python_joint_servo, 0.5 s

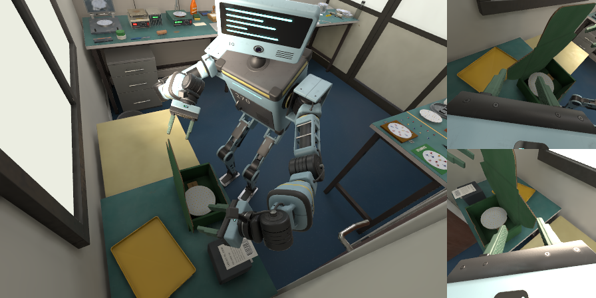R joints 96 25 -52 124 -144 89 33, 555 -37 227, 75 38 -55, 56 -81 20, 62. L joints 111 32 -39 42 -78 88 -64, 717 282 228, 27 -80 -54, -94 -33 1, 62. Torso joints 337. Base. Camera 908 445 828, -53 -39 -75, -66 74 9
right.servo_j([1.680, 0.436, -0.902, 2.161, -2.515, 1.556, 0.579])
right.gripper.move(0.062)
left.servo_j([1.929, 0.564, -0.686, 0.736, -1.361, 1.532, -1.110])
left.gripper.move(0.062)
torso.move(0.337)
base.move(0.000, 0.000, 0.000)

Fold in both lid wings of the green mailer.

right.servo_j([1.664, 0.351, -0.901, 2.113, -2.657, 1.666, 0.836])
left.servo_j([1.998, 0.495, -0.706, 0.565, -1.381, 1.538, -1.192])
